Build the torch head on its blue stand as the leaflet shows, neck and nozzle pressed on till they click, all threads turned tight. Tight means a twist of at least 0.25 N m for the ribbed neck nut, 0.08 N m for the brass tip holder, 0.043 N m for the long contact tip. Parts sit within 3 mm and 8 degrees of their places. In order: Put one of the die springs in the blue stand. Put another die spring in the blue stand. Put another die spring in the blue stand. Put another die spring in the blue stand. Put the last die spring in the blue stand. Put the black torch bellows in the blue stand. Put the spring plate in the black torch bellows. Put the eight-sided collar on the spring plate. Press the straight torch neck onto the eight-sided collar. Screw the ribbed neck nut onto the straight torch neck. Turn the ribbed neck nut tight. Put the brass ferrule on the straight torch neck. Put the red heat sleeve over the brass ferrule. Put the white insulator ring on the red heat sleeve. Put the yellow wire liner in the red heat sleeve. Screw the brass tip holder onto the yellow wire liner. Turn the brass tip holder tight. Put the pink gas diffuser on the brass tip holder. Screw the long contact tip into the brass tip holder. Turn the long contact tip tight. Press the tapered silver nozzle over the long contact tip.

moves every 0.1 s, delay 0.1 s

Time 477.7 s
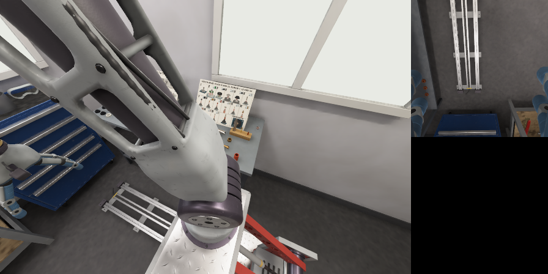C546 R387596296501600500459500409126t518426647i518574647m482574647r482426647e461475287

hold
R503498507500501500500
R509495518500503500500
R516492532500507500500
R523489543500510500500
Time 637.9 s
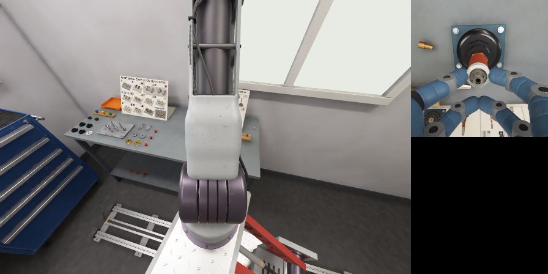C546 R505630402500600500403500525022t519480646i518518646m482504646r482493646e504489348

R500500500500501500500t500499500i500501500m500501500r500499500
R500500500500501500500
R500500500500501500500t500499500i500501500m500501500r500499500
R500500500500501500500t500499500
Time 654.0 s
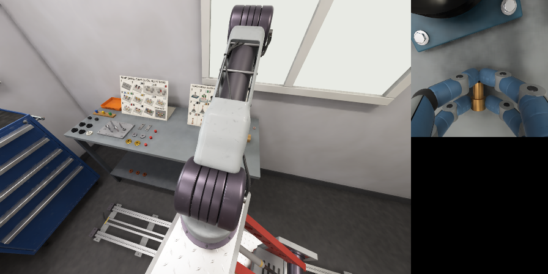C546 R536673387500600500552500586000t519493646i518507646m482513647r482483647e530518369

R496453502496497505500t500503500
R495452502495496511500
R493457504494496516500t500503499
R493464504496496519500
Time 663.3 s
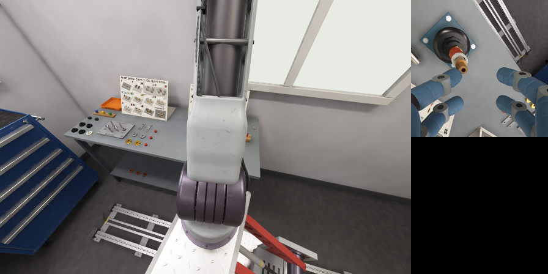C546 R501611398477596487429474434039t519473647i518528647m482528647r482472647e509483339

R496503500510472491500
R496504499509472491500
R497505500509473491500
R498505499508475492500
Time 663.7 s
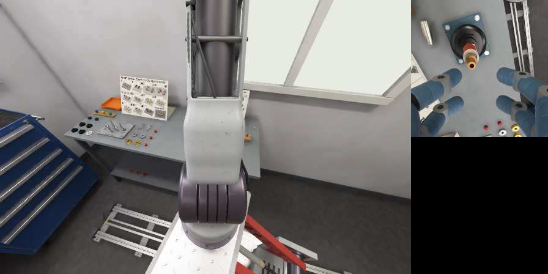C546 R500613398493600495459493409039t519473647i518528647m482528647r482472647e503481336

R499505500505480494500
R499506499503486496500
R499505500502493498500
hold
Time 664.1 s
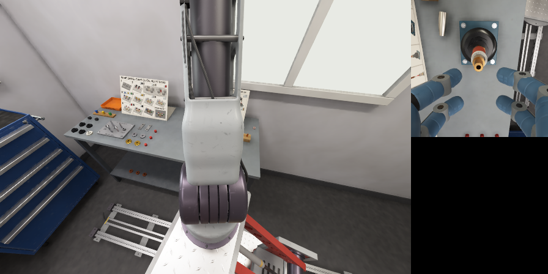C546 R500615398500600500480500402039t519473647i518528647m482528647r482472647e501481335

hold
hold
R501505500t500504500i500496500m500497500r500504500
R501510500500499500500t500506500i500494500m500495500r500505500
R501515500t500506500m500495500r500505500
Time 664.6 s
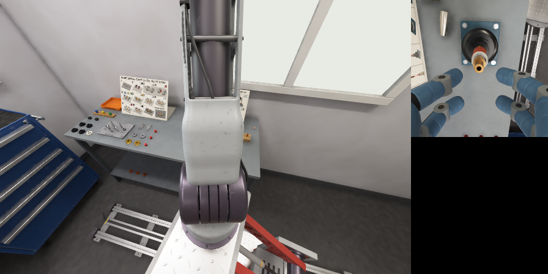C546 R500616398500600500480500402034t519475647i518526647m482526647r482474647e501481336

R501517499500499500500t500506500i500494500m500495500r500505500
R501518500t500506500i500494500m500495500r500505500
R500516500t500506500i500494500m500495500r500505500
R500513500t500506500i500494500m500495500r500505500
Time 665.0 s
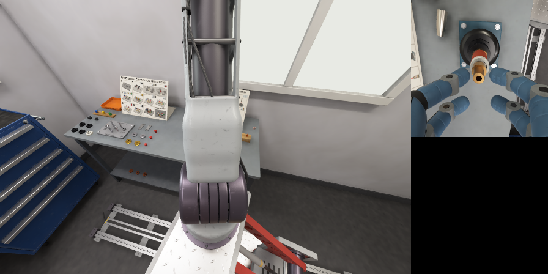C546 R500624398500600500482500402017t519484647i518518647m482519647r482481647e501485342

R500509500t500506500i500494500m500495500r500505500
R500505500500501500500t500501500i500497500m500495500r500505500
R500503500i500499499m500495500r500506500
R500503499m500495500r500506500
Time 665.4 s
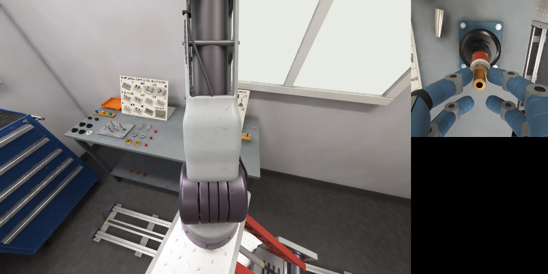C546 R500626399500600500481500402014t519485648i518516647m482514647r482486647e501486343

Rm500495500r500506500
Rm500495500r500506500
R500501500i500499500m500495500r500506500
Rt500503499m500497500r500502500
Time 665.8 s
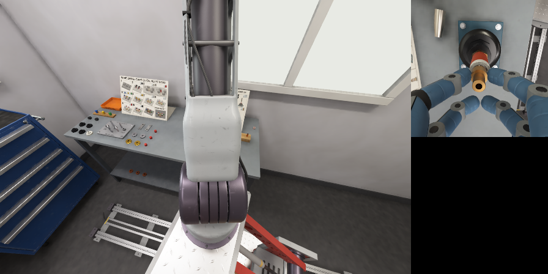C546 R500626398500600500481500402016t519484648i518516647m482508647r482493647e501486343

Rt500509497i500490497m500492496r500508496
Rt500514494i500481492m500484491r500517490
R500500500500501500500t500518492i500476489m500479488r500522487
hold
Rt499518492m500479489
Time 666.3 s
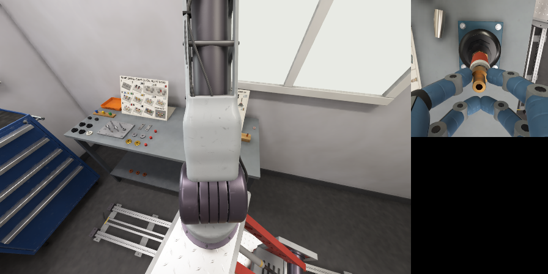C546 R500627398500600500480500402012t519486647i518515646m482506646r482496646e501486344

Ri500477489
hold
R499501500500501500500
R499501500500504500500t500519491i500475488m500478488r500522487
R500500501500510500500
R501500503500520500500
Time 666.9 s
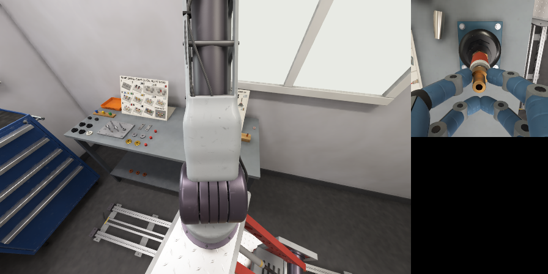C546 R500627399500600500476500403012t518486647i518515646m482506646r482496646e501486344

R502500504500531501500
R504500505500544501500
R506500506500555500500t500514495i500482493m500485493r500515492
R507501505500560500500t500512495i500485494m500487494r500513493
